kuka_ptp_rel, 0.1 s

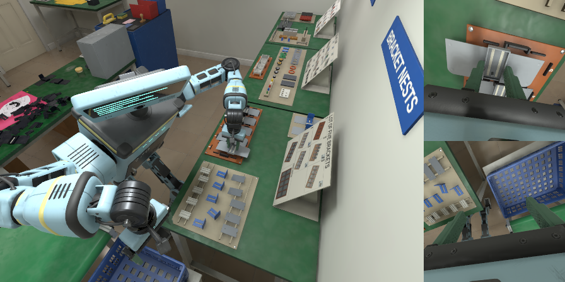R joints 4 136 41 99 131 -88 35, 469 -312 310, 0 0 -100, 0 -100 0, 110. L joints 140 67 -117 131 -91 78 -18, 389 296 57, 1 0 -100, -99 -17 -1, 36. Torso joints 365. Base. Camera 729 -397 923, -39 56 -73, 84 54 -3

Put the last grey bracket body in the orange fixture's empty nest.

L: PTP_REL {A1 -0.53, A2 0.62, A3 -0.18, A4 1.64, A5 -1.03, A6 -0.08, A7 1.20}
L: GRIP(31.2)
